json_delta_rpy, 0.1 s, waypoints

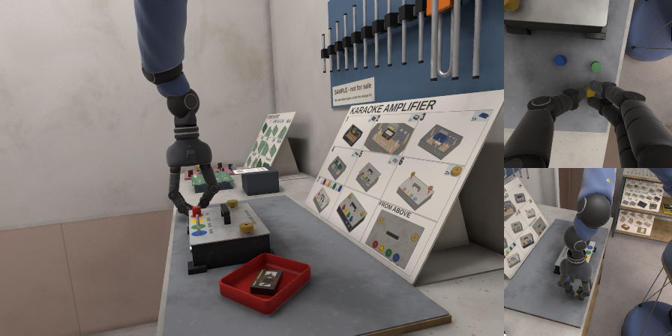R 630 142 38, 0 1 -100, -96 27 0, 1, tips 0 -13 176, 15 11 178, -15 9 177. Base. Camera 419 -614 252, 45 88 -16, 88 -46 -7

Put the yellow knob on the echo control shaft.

{"arm": {"position": {"x": -1.8, "y": -5.8, "z": 24.8}, "rotation": {"roll": 0.3, "pitch": 0.3, "yaw": 0.1}, "grip": 0.00, "thumb": {"thumb_x": 0.0, "thumb_y": 8.6, "thumb_z": -3.7}, "index": {"index_x": 0.0, "index_y": -7.6, "index_z": -2.9}, "middle": {"middle_x": 0.0, "middle_y": -5.9, "middle_z": -1.9}}, "base": {"forward": 0.2, "left": -0.4, "turn_left": 0.0}}
